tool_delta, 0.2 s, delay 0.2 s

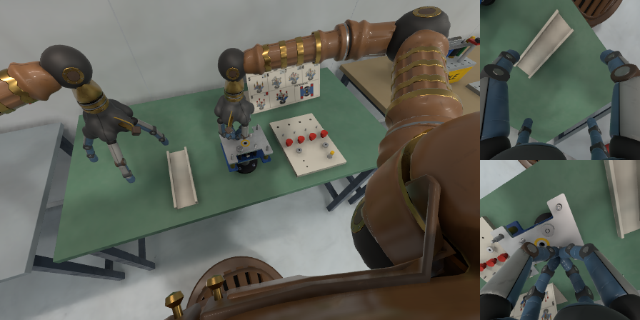R -17 594 515, 0 100 1, -60 0 80, 5, tips 0 -14 176, 11 -1 174, 0 11 174, -11 0 174. L -353 525 391, 0 100 0, 30 0 -95, 195, tips 0 110 179, 110 0 179, 0 -110 179, -109 0 179. Camera 768, 0 83 55, 100 0 0

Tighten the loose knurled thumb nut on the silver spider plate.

R500500505500500589506t500498501i504501502m500504502r496500502 L500500500t500499500i499500500m500501500r500500500
